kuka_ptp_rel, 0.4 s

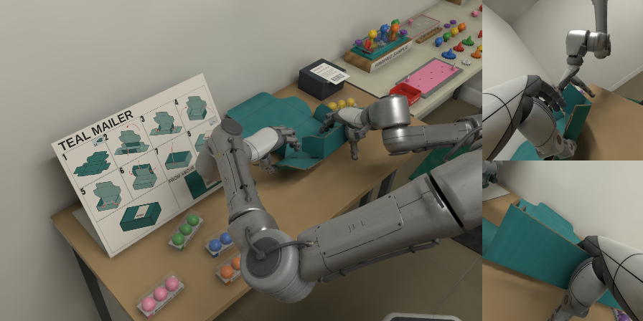R joints 24 19 -58 108 -12 -90 74, 562 -54 59, 13 -2 -99, 98 -15 13, 104, tips 9 -11 132, 25 114 134, 7 113 135, -11 114 131. L joints 30 45 -30 89 122 -65 -77, 580 152 113, -1 -58 -81, 2 81 -58, 62, tips 12 -11 134, 24 -89 136, 6 -90 136, -11 -90 131. Torso joints 805. Base. Camera -4 819 916, 55 -49 -68, -66 -75 0

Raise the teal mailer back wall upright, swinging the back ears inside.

R: PTP_REL {A1 0.05, A2 -0.03, A3 0.01, A4 0.12, A5 0.01, A6 -0.17, A7 -0.05}
L: PTP_REL {A1 1.97, A2 -0.88, A3 -2.97, A4 4.41, A5 -2.15, A6 5.05, A7 4.97}
L: GRIP(61.1)
L: SET_thumb({thumb_x -0.3, thumb_y 0.4, thumb_z 1.0})
SET_torso({t1 -0.9})
